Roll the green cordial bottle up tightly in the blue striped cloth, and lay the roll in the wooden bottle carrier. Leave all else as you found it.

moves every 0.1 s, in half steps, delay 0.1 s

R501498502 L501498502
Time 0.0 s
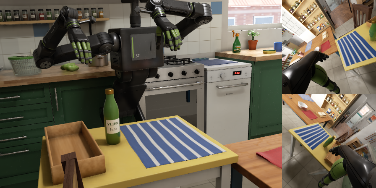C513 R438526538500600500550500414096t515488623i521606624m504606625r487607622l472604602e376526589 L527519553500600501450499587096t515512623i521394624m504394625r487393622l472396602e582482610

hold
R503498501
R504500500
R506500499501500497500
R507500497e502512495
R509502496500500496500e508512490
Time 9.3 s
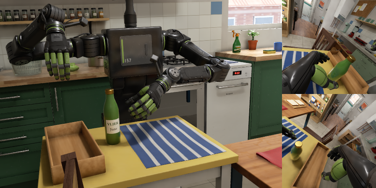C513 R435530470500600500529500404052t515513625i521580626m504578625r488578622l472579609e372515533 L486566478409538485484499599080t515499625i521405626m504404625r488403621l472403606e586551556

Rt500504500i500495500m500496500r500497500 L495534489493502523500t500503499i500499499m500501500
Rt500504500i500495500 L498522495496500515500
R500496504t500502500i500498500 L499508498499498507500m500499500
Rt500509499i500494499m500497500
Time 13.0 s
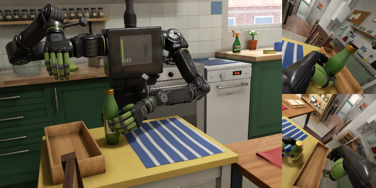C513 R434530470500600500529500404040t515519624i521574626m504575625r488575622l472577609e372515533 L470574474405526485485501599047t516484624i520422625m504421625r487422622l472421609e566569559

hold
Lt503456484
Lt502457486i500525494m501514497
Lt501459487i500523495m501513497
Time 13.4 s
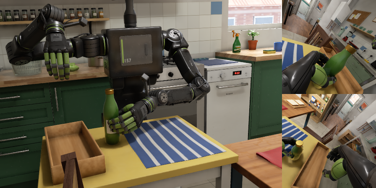C513 R435530470500600500529500404040t515519624i521574626m504575625r488575622l472577609e372515533 L470574474405526485485501599047t517485625i520423625m504422625r487423622l472426609e566569559

Lt501461488m501512497r500506499
L503498501t500463489i500521495
Lt500465490i500520496m500511498
Lt499466491i500519496
Lm500510498r501505499
Lt499467491
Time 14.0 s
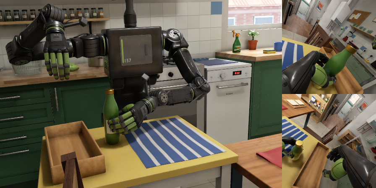C513 R435530470500600500529500404040t515519624i521574626m504575625r488575622l472577609e372515533 L470574474405526485485501599047t516486625i521423625m504423625r487423622l472426609e566569559

L503494501i499518496
L503486501t499466491
L508476503502500495500t500463490i500520496m501511497
L513468505503498488500t502462489m501512497
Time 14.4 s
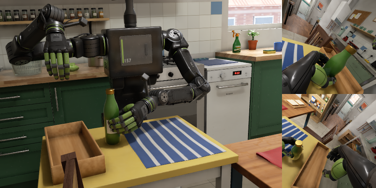C513 R435530470500600500529500404040t515519624i521574626m504575625r488575622l472577609e372515533 L471573473405527485485500599047t514486624i520423625m504422625r487422622l472426609e567568558

R502496504 L522470505504498480500
L532480508507498471500
L538488507507498466500
L537492505508498464500
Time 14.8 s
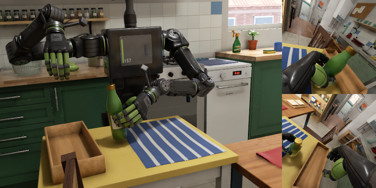C513 R435530470500600500529500404040t515519624i521574626m504575625r488575622l472577609e372514533 L476570474412545485483499598047t513486624i521424625m504422625r488422622l472426609e573561555

L537494505508498464500
L536494506508498464500t504463490m500511497
L538494507508498464500
L538492507510498463500
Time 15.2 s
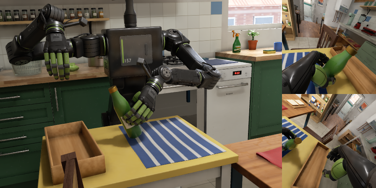C513 R435530470500600500529500404040t515519624i521574626m504575625r488575622l472577609e371514533 L485570475428568487480498598047t514486624i521424625m504422625r488422622l472426609e577551550

L537494505509498461500
L536496506508498464500
L537498505508496464500
L539500504508496464500
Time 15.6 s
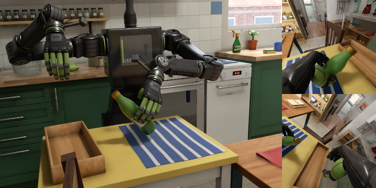C513 R435530470500600500529500404040t515519624i521574626m504575625r488575622l472577609e371514533 L494571476450586491478497597047t514486624i521424625m504422625r488422622l472426609e577541545

L540506506510498463500
L543510507510498463500
L544510506507498462500
L544512505508498464500
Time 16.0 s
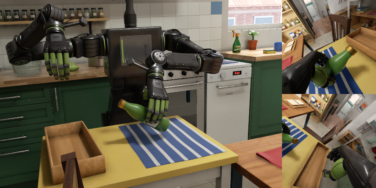C513 R435530470500600500529500404040t515519624i521574626m504575625r488575622l472577609e371514533 L504574477477597497475497597047t515486624i521423625m504422625r488422621l472426609e576533542

L544514505508496464500
L544514506509496461500
L542512505508498464500
L540512506509498465500e481494491
